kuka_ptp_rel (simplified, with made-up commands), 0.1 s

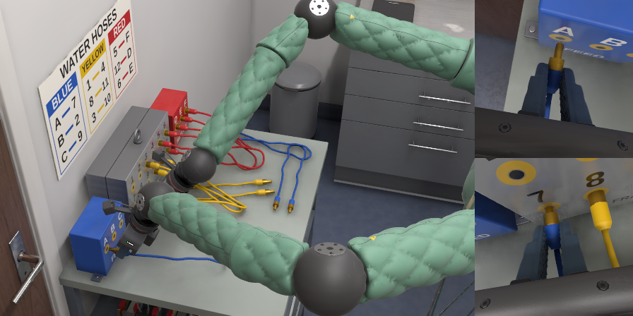R joints 106 6 -126 81 62 -47 101, 976 126 57, 67 7 -74, -6 -99 -14, 15. L joints 106 43 -121 88 -99 50 -132, 976 305 82, 47 -3 -88, -6 -100 0, 14. Torso joints 629. Base. Camera 501 1300 1238, 15 -76 -63, -98 -20 1

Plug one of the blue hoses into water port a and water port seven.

R: GRIP(0.0)
L: PTP_REL {A1 -0.22, A2 -0.33, A3 0.16, A4 -0.71, A5 0.32, A6 -0.04, A7 -0.45}
L: GRIP(0.0)
